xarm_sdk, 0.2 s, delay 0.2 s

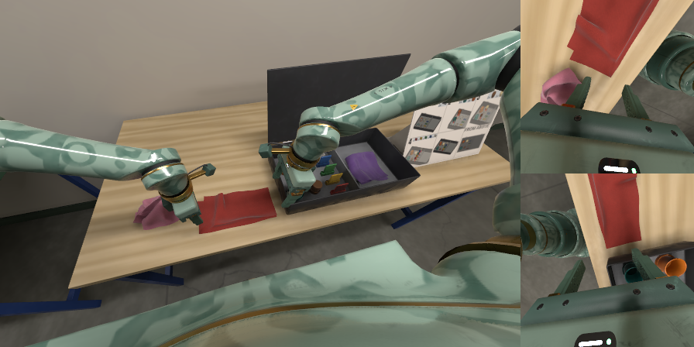R 345 -133 180, 1 26 -97, 100 -3 0, 85. L 361 120 126, 0 0 -100, -97 -24 0, 57. Base. Head -14 55. Camera 122 -17 606, 56 -14 -82, -24 -97 0
right.set_servo_cartesian([345.4, -133.5, 180.1, 179.9, -14.8, 88.5])
right.set_gripper_position(655)
left.set_servo_cartesian([361.3, 119.8, 126.0, -180.0, 0.0, -75.8])
left.set_gripper_position(441)
base.move(0.0, 0.0, 0.0)
head.move(-13.9, 55.0)

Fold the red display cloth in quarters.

right.set_servo_cartesian([352.8, -143.4, 197.1, 180.5, -31.5, 88.4])
left.set_servo_cartesian([372.4, 99.6, 118.9, -180.0, 0.1, -59.4])
base.move(0.2, 0.0, 0.0)
